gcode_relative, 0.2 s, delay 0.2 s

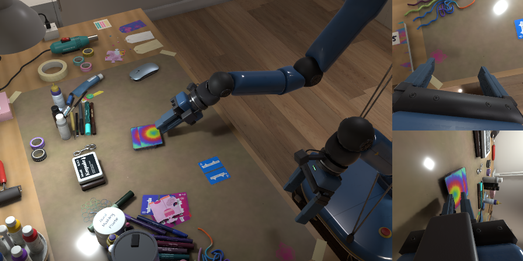R 791 -267 41, 81 -17 -56, 55 -12 83, 16. L 622 178 99, 50 -4 -86, -34 -93 -15, 94. Camera 1086 613 944, -30 -64 -71, -90 44 -1

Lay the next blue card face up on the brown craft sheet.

T1 G91 G1 X4.9 Y-1.1 Z-6.3
T2 G91 G1 X0.1 Y0.0 Z0.0
